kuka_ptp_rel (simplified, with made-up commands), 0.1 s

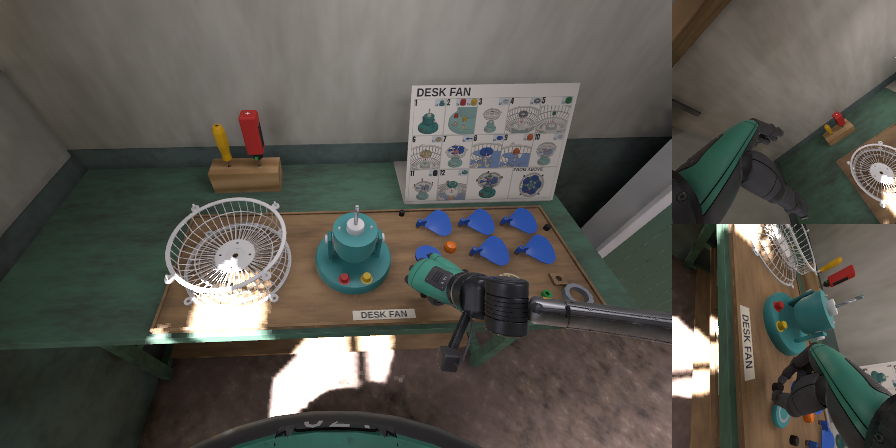R joints 54 69 -97 127 7 -43 39, 367 -180 880, 28 -24 -93, 66 75 1, 3, tips 16 33 125, 16 59 126, 6 44 67, -10 42 59, -22 40 54. L joints 114 51 -47 70 69 -115 11, 460 391 1487, 1 0 -100, -100 0 -1, 96, tips 15 12 123, 21 -106 124, 4 -106 125, -13 -107 122, -28 -104 102. Torso joints 373. Base. Head 0 49. Camera 87 0 1427, 64 0 -77, 0 -100 0

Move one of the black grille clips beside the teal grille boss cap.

R: PTP_REL {A1 -0.65, A2 -0.61, A3 -0.02, A4 -0.68, A5 -0.97, A6 -0.17, A7 0.60}
R: GRIP(0.1)
